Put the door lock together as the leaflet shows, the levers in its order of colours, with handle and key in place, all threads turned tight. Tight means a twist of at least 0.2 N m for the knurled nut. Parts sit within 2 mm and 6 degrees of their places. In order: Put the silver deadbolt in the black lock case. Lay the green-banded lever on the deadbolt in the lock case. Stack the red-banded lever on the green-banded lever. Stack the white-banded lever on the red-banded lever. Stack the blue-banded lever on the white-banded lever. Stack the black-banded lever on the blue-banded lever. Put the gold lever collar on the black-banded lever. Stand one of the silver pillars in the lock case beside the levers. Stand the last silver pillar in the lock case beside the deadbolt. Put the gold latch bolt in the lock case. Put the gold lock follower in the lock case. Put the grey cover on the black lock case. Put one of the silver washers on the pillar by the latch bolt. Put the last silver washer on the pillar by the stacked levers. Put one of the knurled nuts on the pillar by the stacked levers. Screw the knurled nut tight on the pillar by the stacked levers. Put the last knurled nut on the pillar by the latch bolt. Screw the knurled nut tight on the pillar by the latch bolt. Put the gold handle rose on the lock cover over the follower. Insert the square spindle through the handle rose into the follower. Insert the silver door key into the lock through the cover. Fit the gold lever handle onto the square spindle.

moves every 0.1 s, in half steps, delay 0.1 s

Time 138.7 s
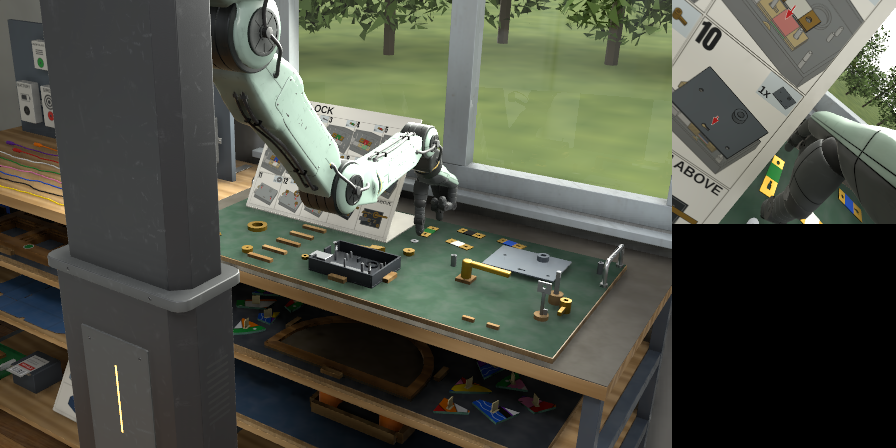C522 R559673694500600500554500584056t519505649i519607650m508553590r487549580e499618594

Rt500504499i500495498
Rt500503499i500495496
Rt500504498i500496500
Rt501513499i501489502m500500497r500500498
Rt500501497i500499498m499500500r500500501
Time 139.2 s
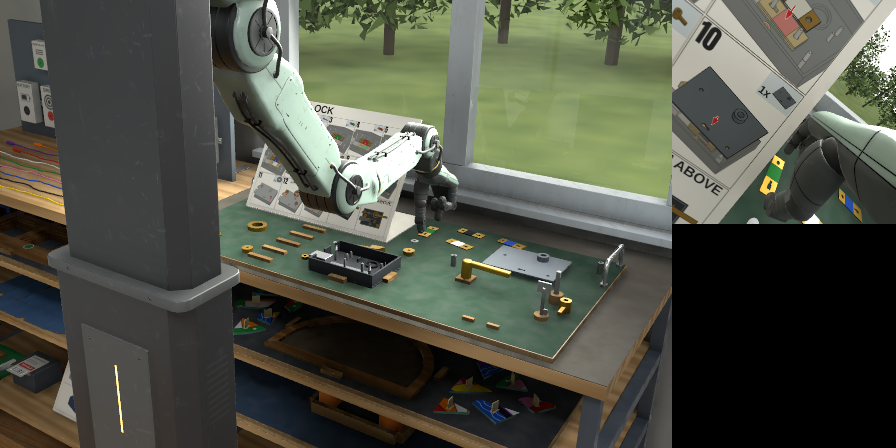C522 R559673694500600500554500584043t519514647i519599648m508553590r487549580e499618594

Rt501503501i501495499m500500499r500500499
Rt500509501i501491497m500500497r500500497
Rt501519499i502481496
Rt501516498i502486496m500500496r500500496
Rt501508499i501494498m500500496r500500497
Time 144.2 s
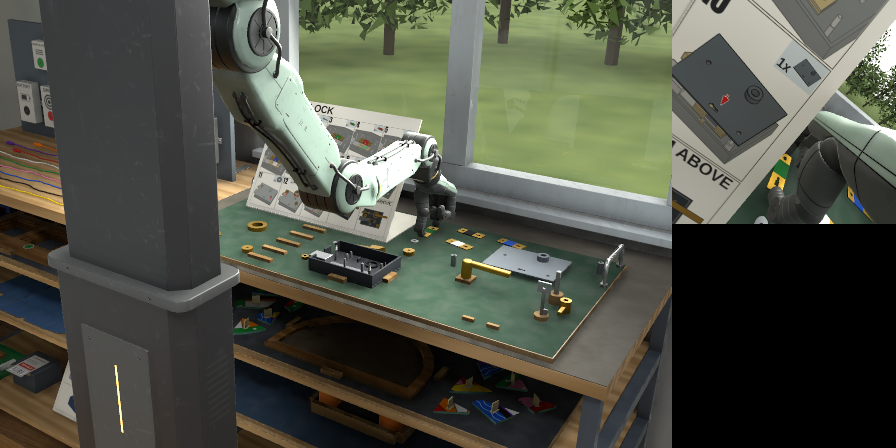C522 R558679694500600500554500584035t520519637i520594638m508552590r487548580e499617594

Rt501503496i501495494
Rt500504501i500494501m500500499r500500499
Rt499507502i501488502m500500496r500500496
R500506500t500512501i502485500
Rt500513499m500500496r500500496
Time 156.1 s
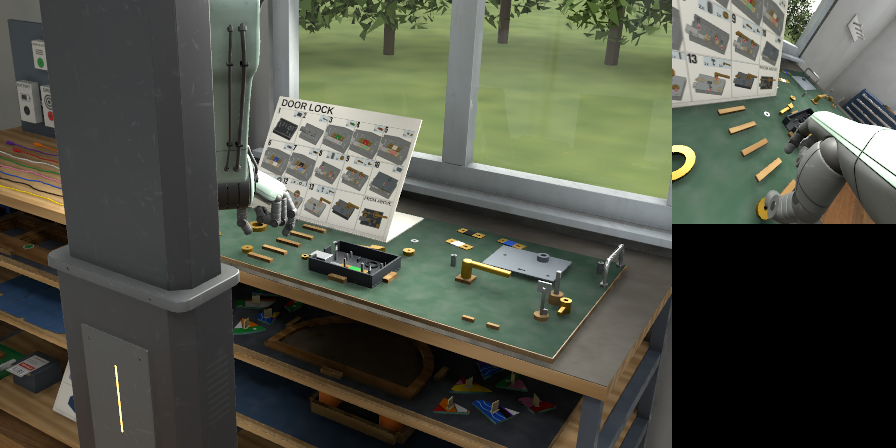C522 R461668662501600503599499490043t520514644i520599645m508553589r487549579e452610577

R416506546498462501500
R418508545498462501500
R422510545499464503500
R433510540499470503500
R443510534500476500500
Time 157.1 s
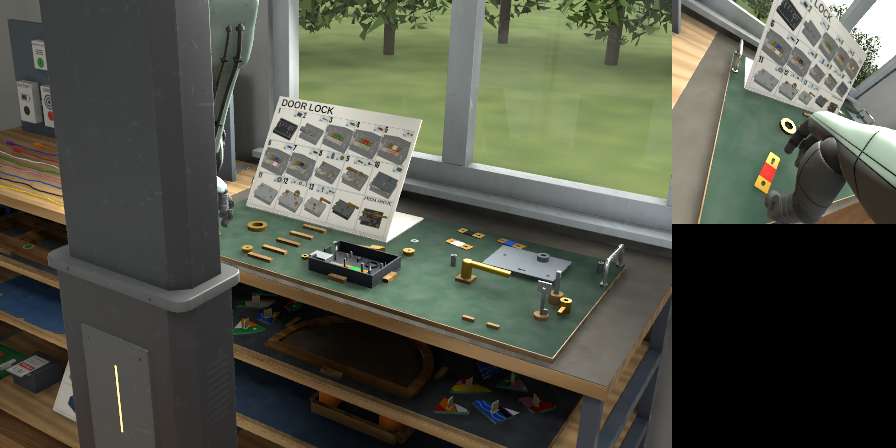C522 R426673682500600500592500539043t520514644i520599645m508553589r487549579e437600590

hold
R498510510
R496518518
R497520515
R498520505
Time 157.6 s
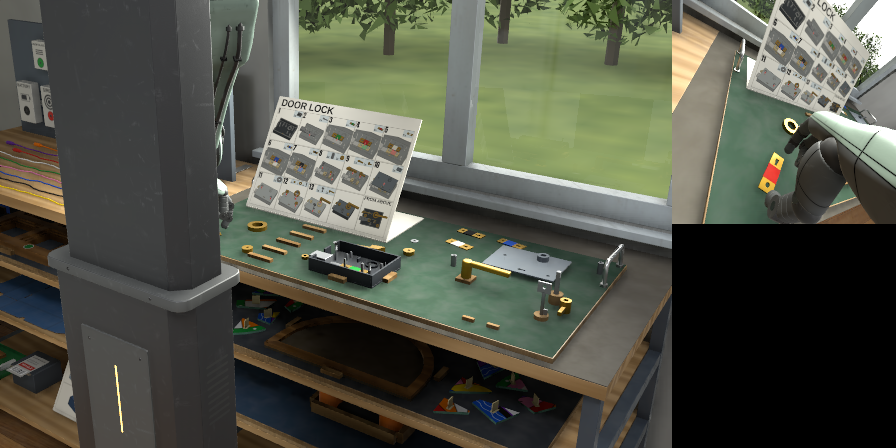C522 R426674683500600500592500539043t520514644i520599645m508553589r487549579e436598592

R500512500
hold
Rt498500500
hold
R500504500t500501497i500498497
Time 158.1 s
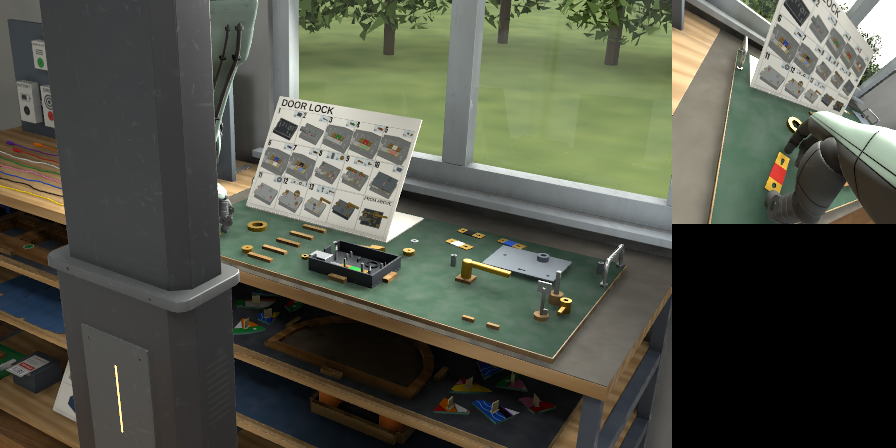C522 R426678684500600500592500539043t520514644i520599645m508553589r487549579e436597594

R502510499t502505491i501495492
R502516499t502505491i500495492
R502516499t502505492i501496492
R500512500t502505492i501496492
Rt502505494i502495494
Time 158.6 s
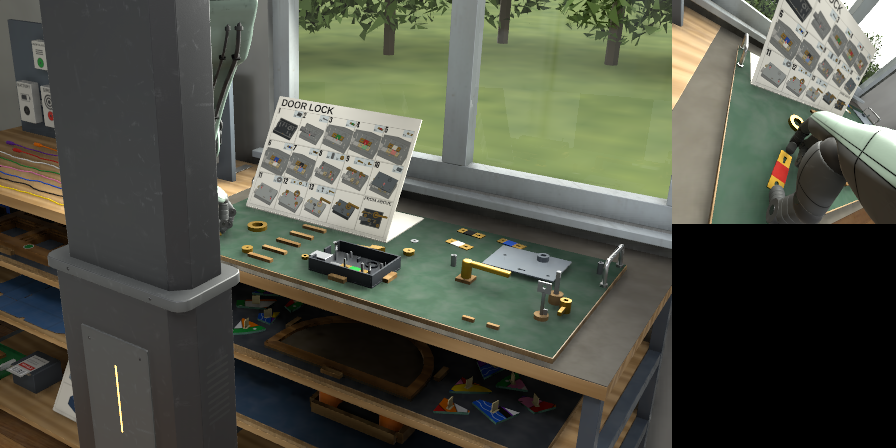C522 R426680684500600500592500539035t520519635i521593636m508553589r487549579e435596595

R500504500t499502501i500495501
Rt498506502i501489502m500500497r500500497
Rt498510501i501485500m500499496
Rt500512499i502485498r500500496
Rt500513497i502486496m500500496r500500497
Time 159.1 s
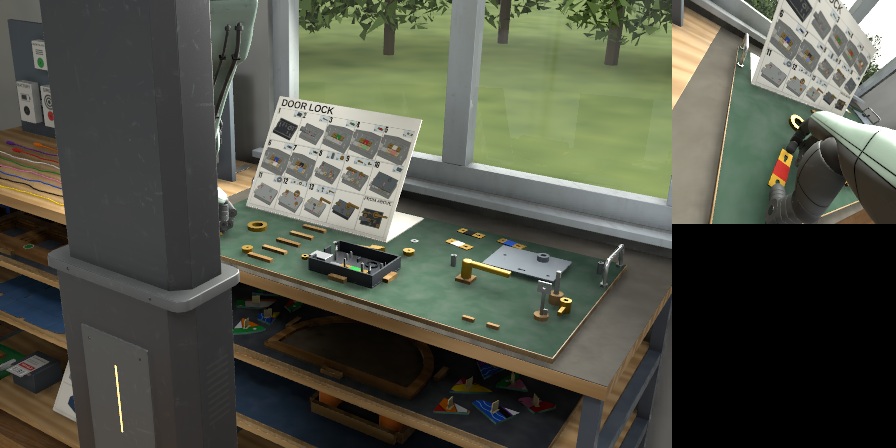C522 R426680685500600500592500539035t521519634i521594635m508553587r487549577e435596595

Rm500500496r500500497
R499502498t501513497m500500496r500500497
R499494498m500500496r500500497
R499486498m500500496r500501497
R500480500
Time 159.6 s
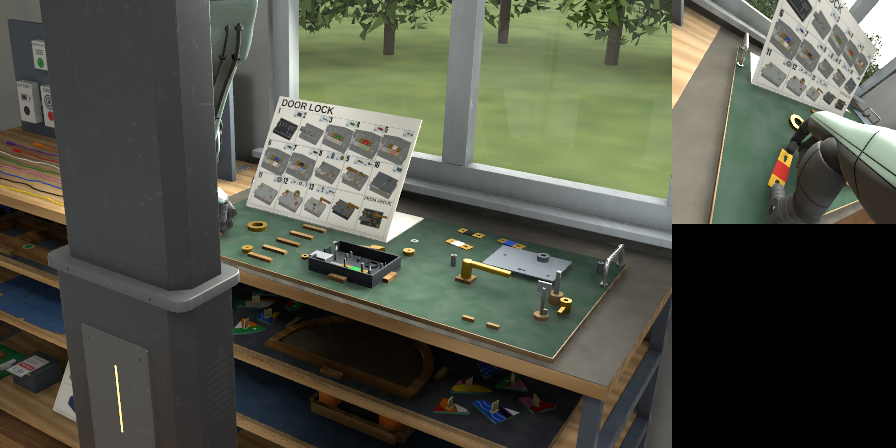C522 R426680684500600500592500539034t521520634i521594635m508552582r487549573e435596594

R500476500m500501497r500501497
R500474500
R500484500
Rt500513497m500501498r500501498
hold
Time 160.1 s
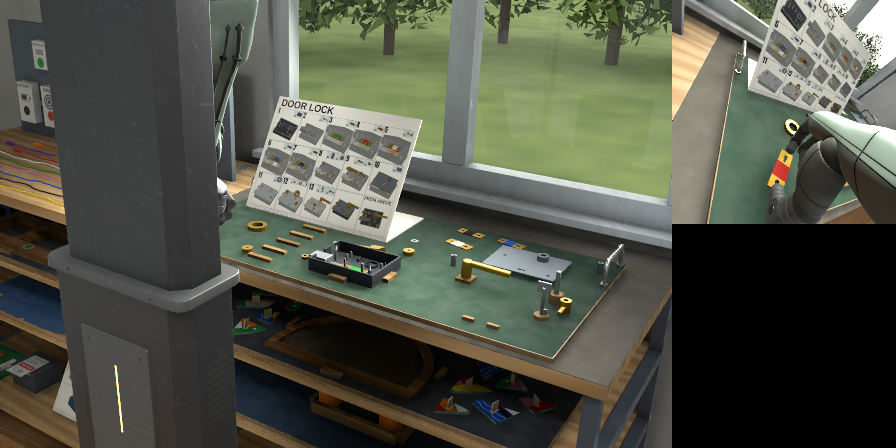C522 R426674684500600500592500539035t521519634i521594635m508553577r487550569e436598593

hold
R509476495500494500500
R521456489500486500500
R535458480500478500500
R542466476500472500500
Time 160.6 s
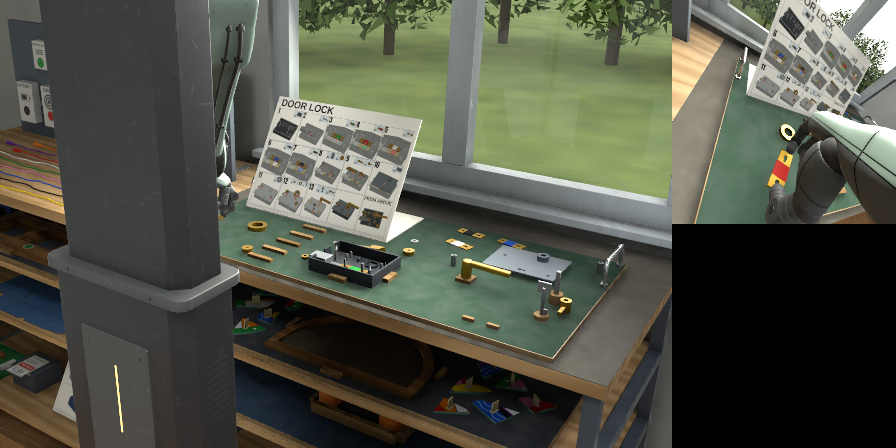C522 R429668683500600500589500546035t521519634i521594635m508554575r487551567e439601589

R547472473500468500500
R549478472501464502500
R550482471501462502500
R552484470502464499500
R552488470502464499500
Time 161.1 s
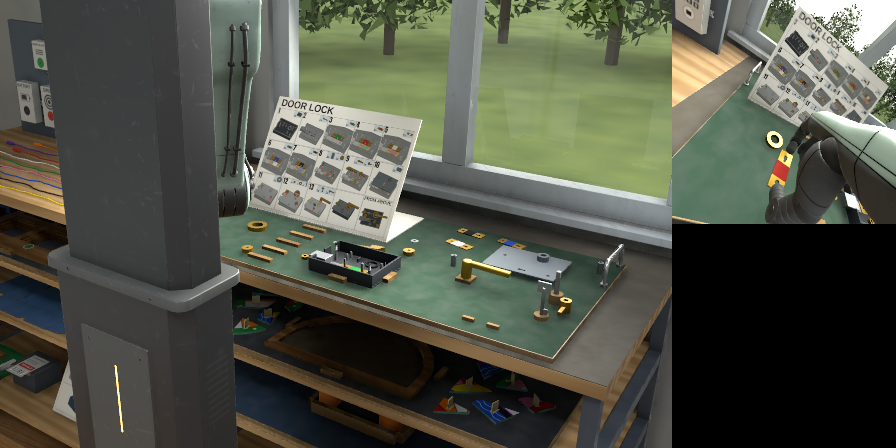C522 R440662676499600500572501570035t521519634i521594635m508554575r487551567e451612571

R550492471501464502500
R549492472501464502500
R549492472500464500500
R550494471500464500500
R550496471503464501500
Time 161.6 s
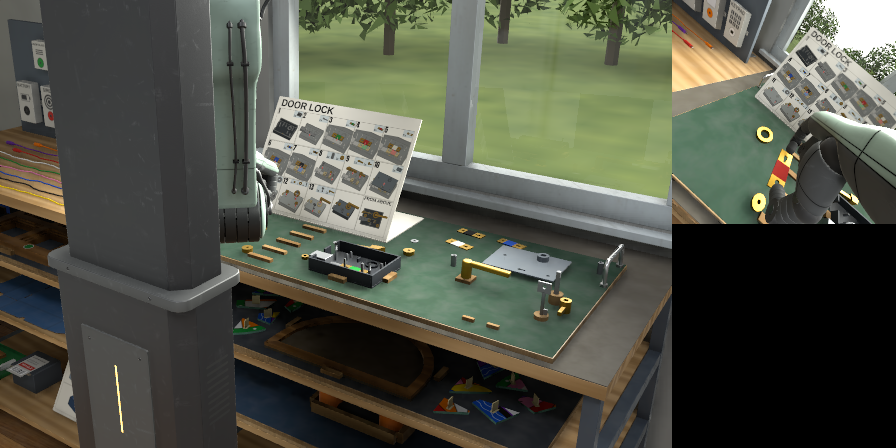C522 R456659668498600501540500592035t521519634i521594635m508554575r487551567e460617555

R550498471503464501500
R550498471500464500500
R550498471500464500500
R550500471500464500500
R550500474498464501500
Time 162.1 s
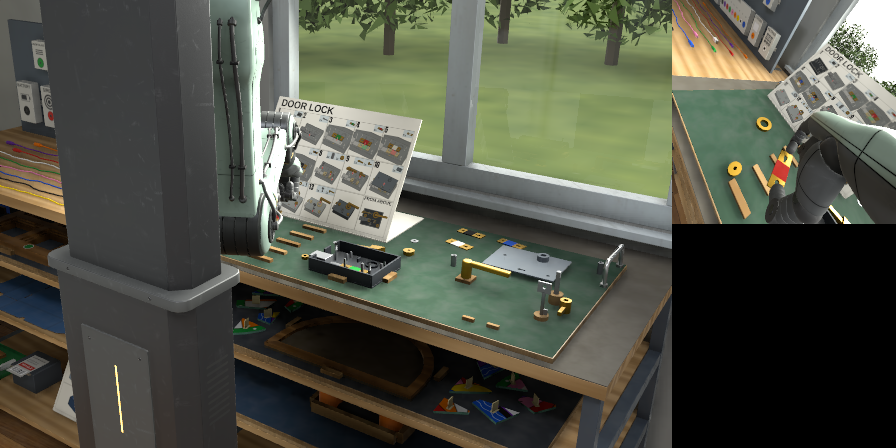C522 R468658660497600501510499600035t521519634i521594635m508554575r487551567e464618545

R550502471498464501500
R550504471500464500500
R550504471500464500500
R550504474498464501500
R550504474498464501500
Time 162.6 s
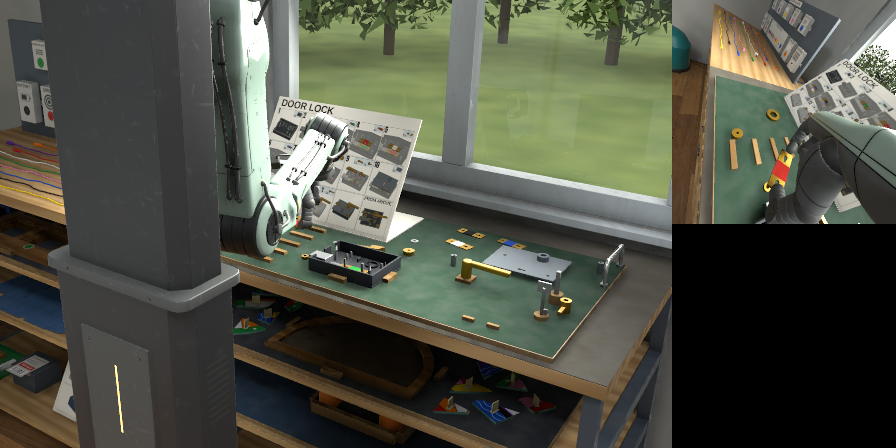C522 R483659652496600500472499596035t521519634i521593635m508554575r487551567e466618545

R551508473498464501500
R551510473498464501500
R550510471498464501500
R549512472498464501500
R549516472497464499500
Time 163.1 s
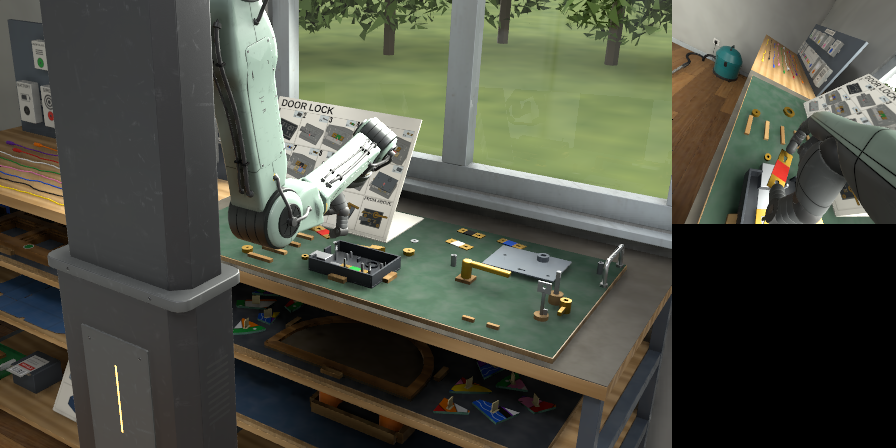C522 R496661645495600499444498583035t521519634i521593635m508554575r487551567e473617552

R550520474497464499500
R548524475498464501500
R544528477498468501500
R533532481497476499500
R519532488499486498500
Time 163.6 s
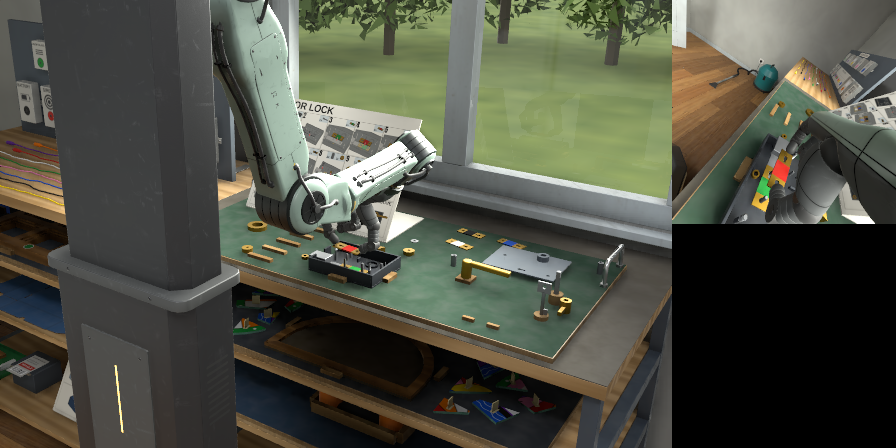C522 R510668637495600496418498558035t521519634i521593635m508554575r487551567e483614561

R509522495499494498500
R502508499
hold
R500500500t499513497r500501500
hold
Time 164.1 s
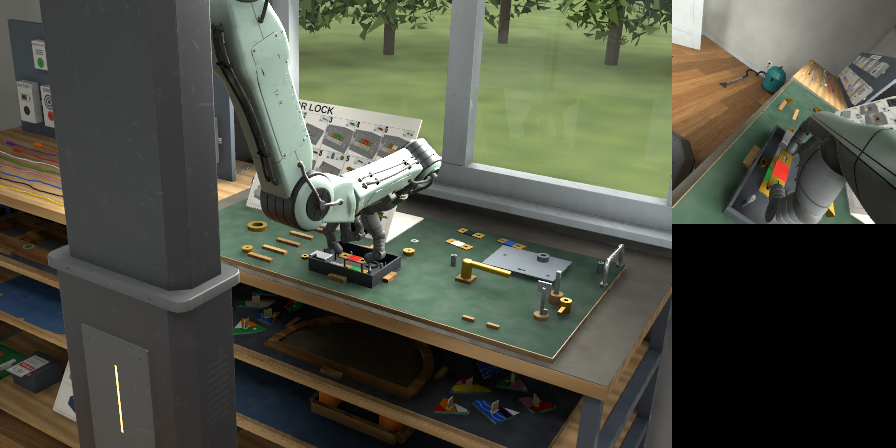C522 R512672636496600496416499554035t521519634i521593635m508554575r487551567e485613562

hold
R499500498497500499500
R498504496
R499506498
R502508499
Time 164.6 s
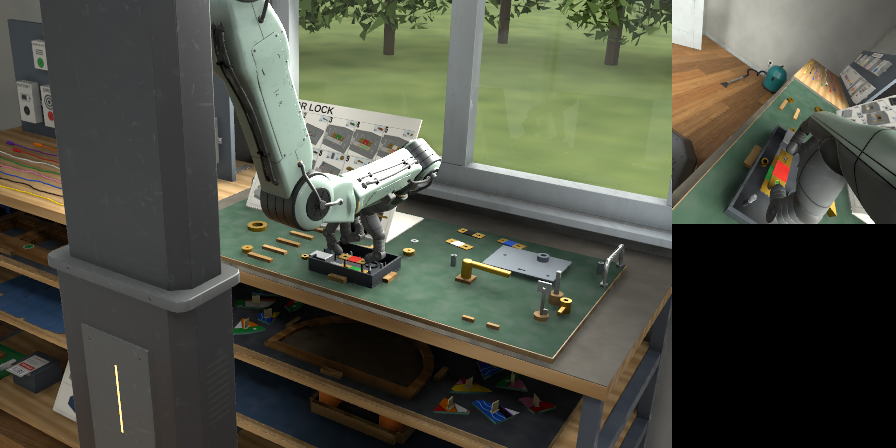C522 R511673635496600494416500554035t520519634i521594635m508554575r487552567e485613563

R502508499
R500512500
R500512500
R501508502
R501504502
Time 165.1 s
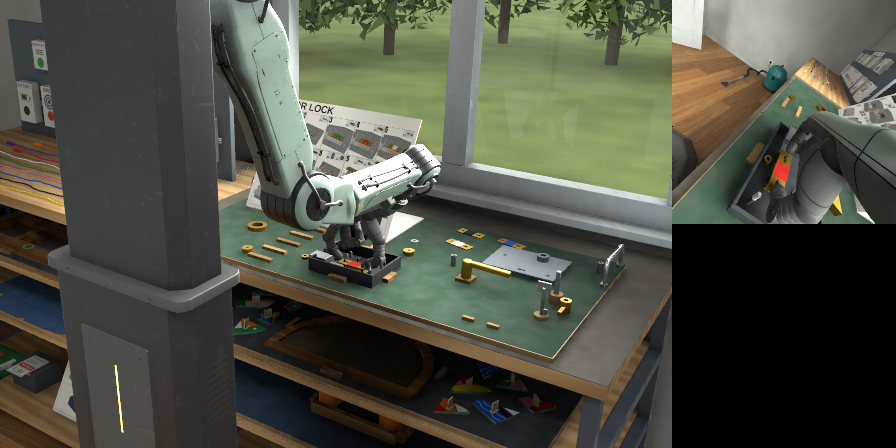C522 R512675635496600494416500554035t520519634i521594635m508554575r487552567e485613563

hold
hold
R500496500t500510498i502490498
R500490500t500503500i501497500
R500482500t500500501i500500501
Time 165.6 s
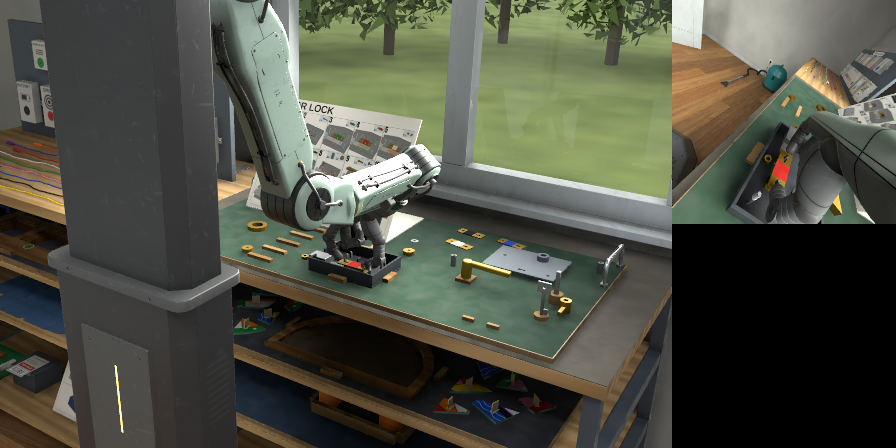C522 R512675635496600494416500554035t521519634i521594635m508554575r487552567e485613563

R500474500t500499502i499501502
R500464500i499502502
R500460500t499497505i498503505m500499506r500498505
R500474500i499502504m500499507r500498506
Rt499498503m500500507r500499506
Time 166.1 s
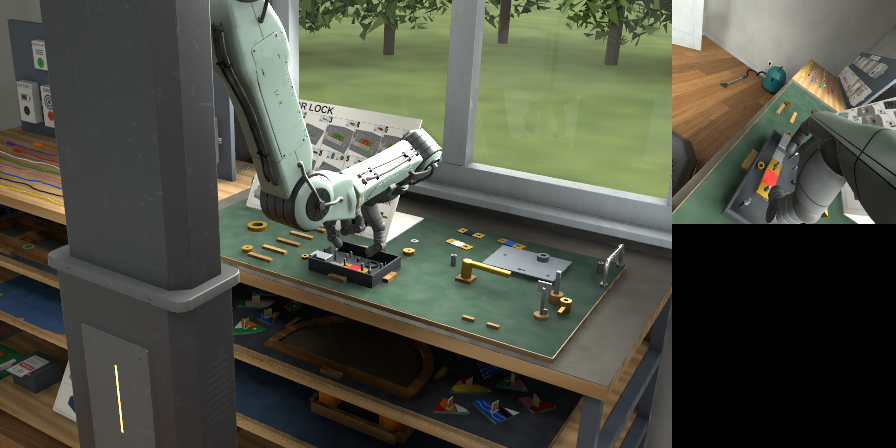C522 R512667635497600495416500554039t520517638i520596639m508553578r487551570e485613562

Rm500500507r500499507
R500500500m500500506r500499506
R502496504t500498502i500501502m500499506r500499505
R515480515t500498504i500502504
R531464529500502500500
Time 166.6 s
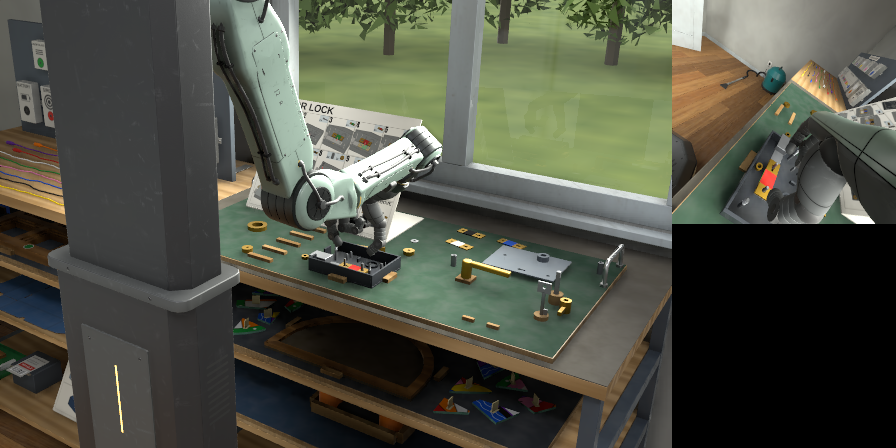C522 R512666636496600494416500554040t520516640i520597641m508553588r487549578e485613563

R546450541500504500500
R555442548502506499500t500500501
R558436551502506499500
R561432552502508499500
R564430550502510499500
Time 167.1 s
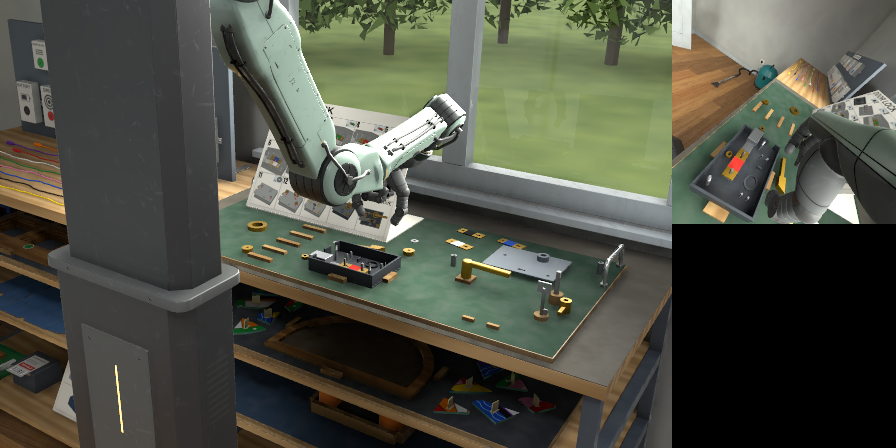C522 R526650648496600495418500558042t519514644i519599645m508552589r487549579e496606574

R566432549503512496500
R567434546503512496500
R567432546504512498500
R569432545504512498500
R570434543503512496500
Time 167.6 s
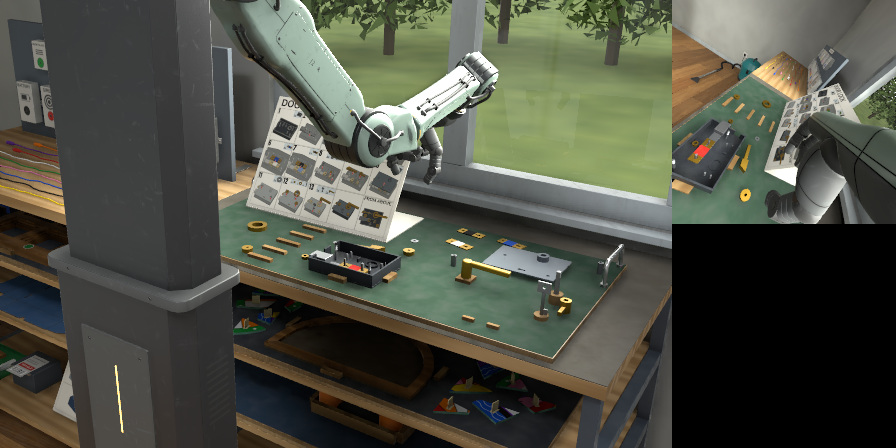C522 R545631662497600498425499566042t519514644i519599645m508552589r487549579e511592586

R572432539503510496500
R572432539503510496500
R569436536503508496500
R564442532501506497500
R559448526502504499500
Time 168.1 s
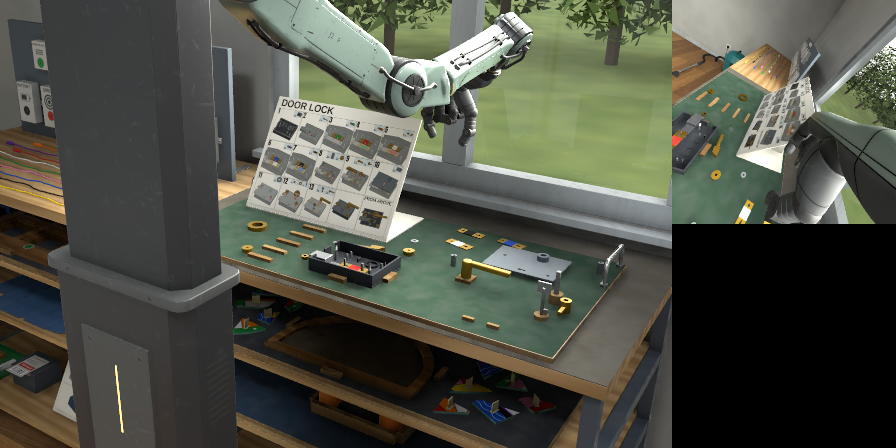C522 R564614672499600499431500573042t519514644i519599645m508552589r487549579e526572596

R551456523
R541466517501502497500
R532472513
R517484507
hold
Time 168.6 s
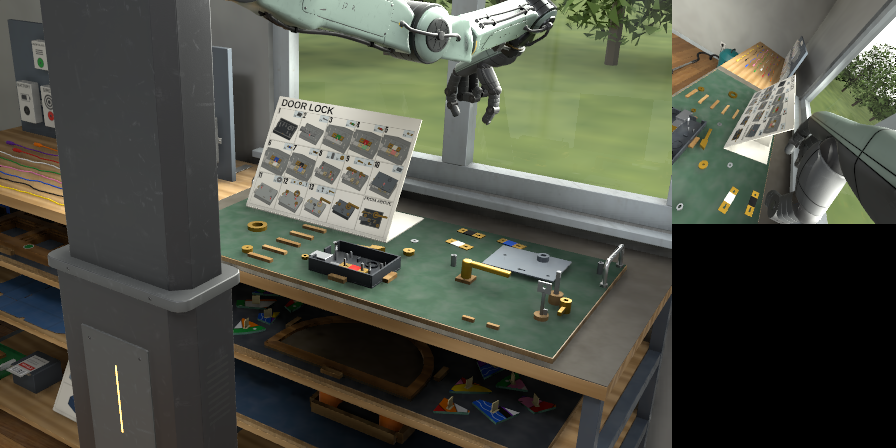C522 R576603677500600500433500574042t519514644i519599645m508552589r487549579e535550601

hold
hold
hold
R500502500
R500508500
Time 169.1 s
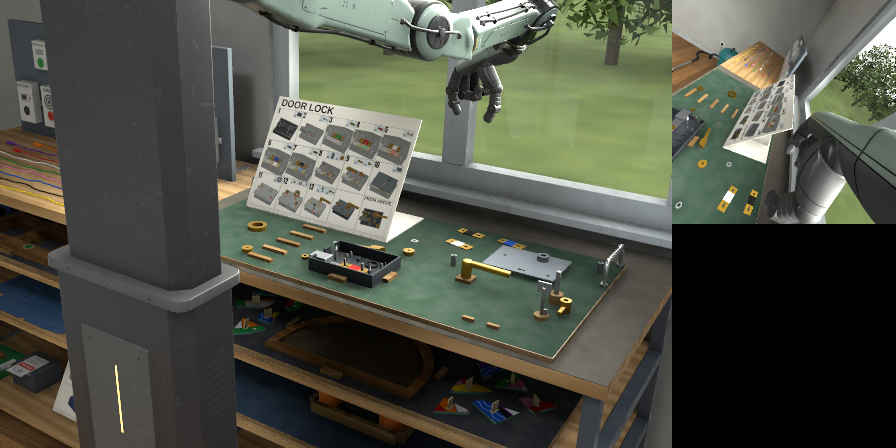C522 R576603677500600500433500574042t519514644i519599645m508552589r487549579e536548602

R500516500e500512500
R498526501e500526500
R500534500e500534500
R501540502e500536500
R500546500e500540500
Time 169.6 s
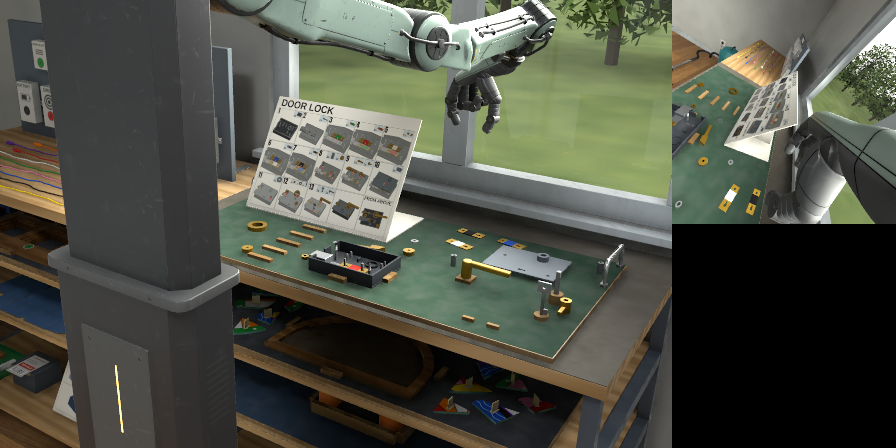C522 R576609677500600500433500574042t519514644i519599645m508552589r487549579e536553602

R500544500e500540500
R500542500e500540500
R500538500e500540500
R500538500e500540500
R500540500e500540500
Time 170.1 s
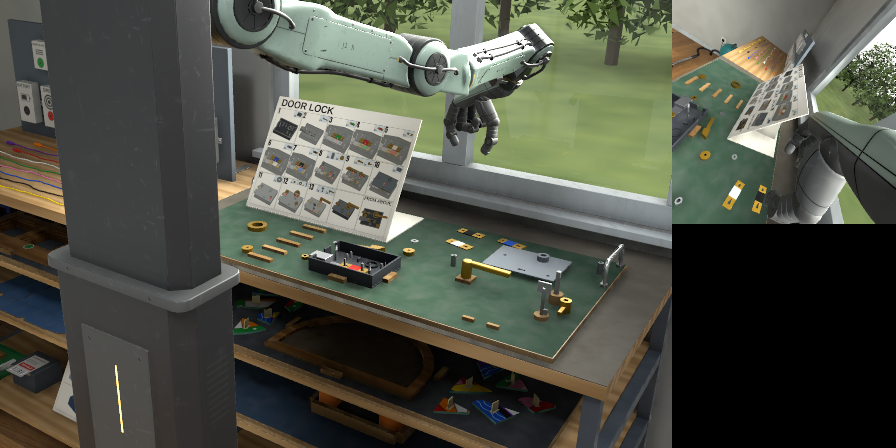C522 R576621677500600500433500574042t519514644i519599645m508552589r487549579e536564602

R500538500e500540500
R500540500e500540500
R500538500e500540500
R500540500e500540500
R500540500e500540500
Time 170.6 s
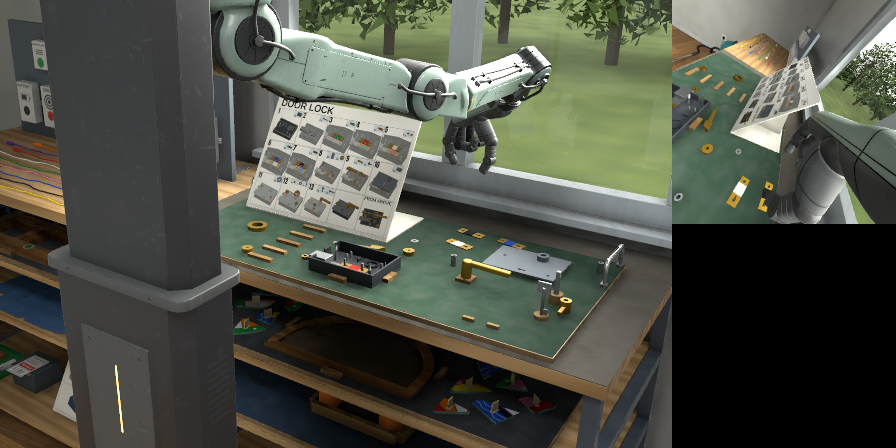C522 R576632677500600500433500574042t519514644i519599645m508552589r487549579e536575602

R500538500e500540500
R500540500e500540500
R500540500e500540500
R500540500e500542500
R500540500e500544500
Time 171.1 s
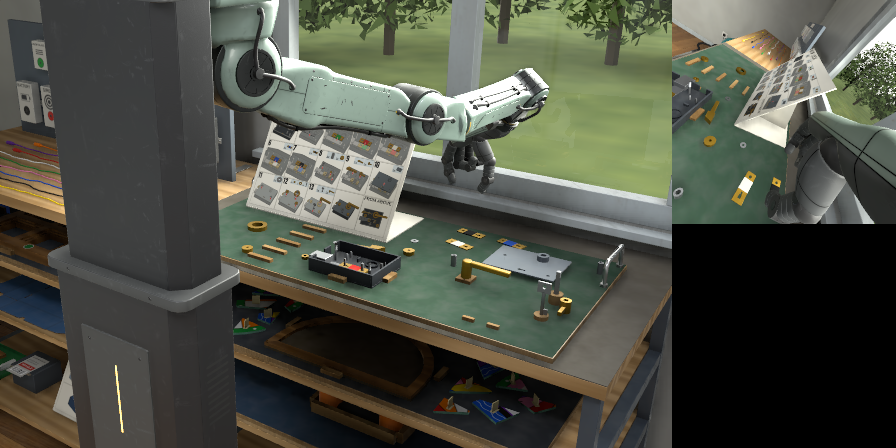C522 R576644677500600500433500574042t519514644i519599645m508552589r487549579e536586602

R500542500e500544500
R500544500e500544500
R500546500e500544500
R500542500e500544500
R500542500e500544500
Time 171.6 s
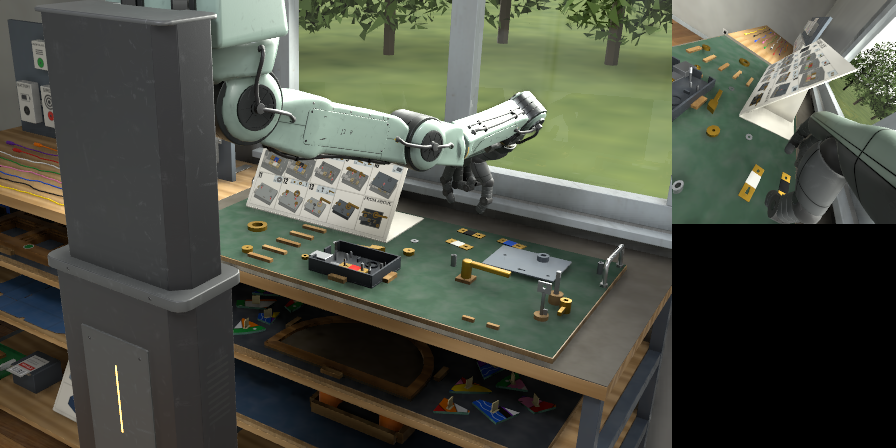C522 R576657677500600500433500574042t519514644i519599645m508552589r487549579e536598602

R500544500e500544500
R500544500e500544500
R500542500e500546500
R498538501e500546500
R497530499e500542500
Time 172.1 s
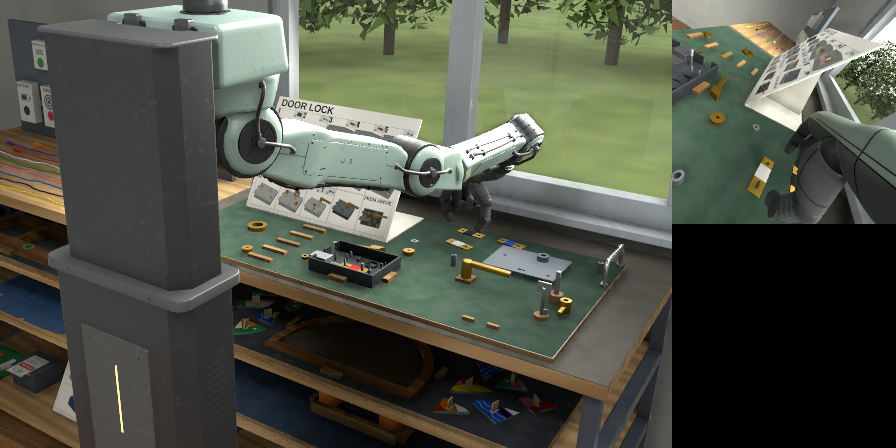C522 R576669677500600500433500574042t519514644i519599645m508552589r487549579e536611602

R499520498e500528500
R500514500e502514499
R500506500
hold
hold
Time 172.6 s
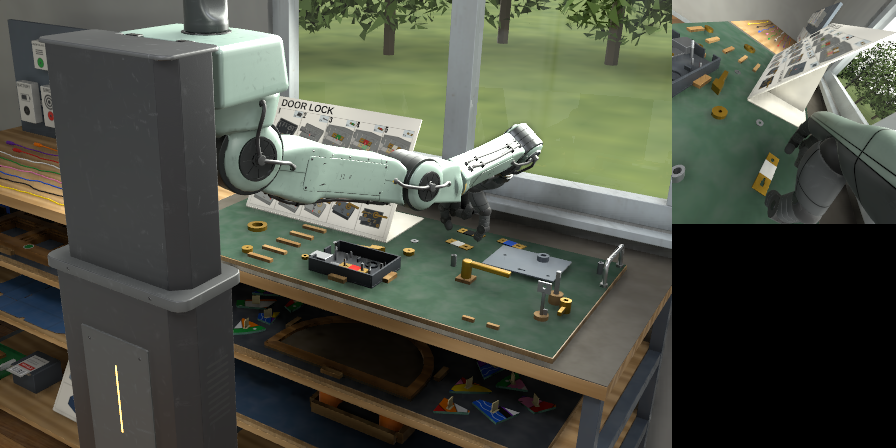C522 R576673677500600500433500574042t519514644i519599645m508552589r487549579e536618602

hold
R494512492
R488522486501502502500
R490526489
R495524496
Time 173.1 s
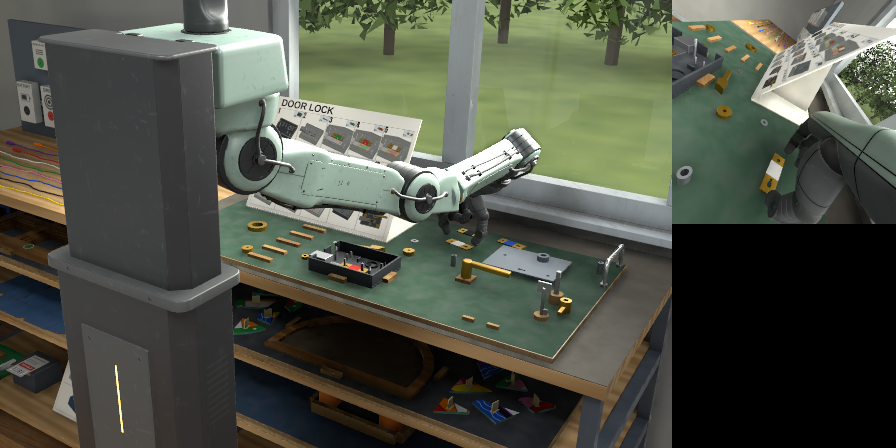C522 R574676676500600500433500575042t519514644i519599645m508552589r487549579e535623600

R499514498
Rt499500500
Rt499499500
hold
R500508500t500500497i500498497
R500514500t501505491i501495492
R500520500i501495492
